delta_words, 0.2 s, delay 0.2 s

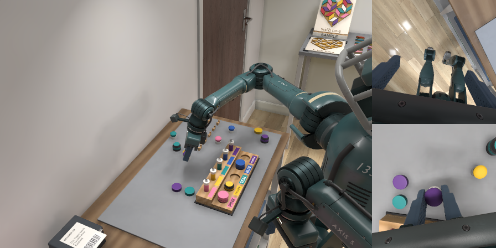R -18 812 994, -28 96 3, 11 0 99, 26. L 188 626 443, 0 100 0, -27 0 96, 110. Base. Camera 913, -1 56 83, 100 3 0

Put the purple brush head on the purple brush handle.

R right 86 up 19 away 45 tipaway 0 close 25 L right 0 tipaway 0
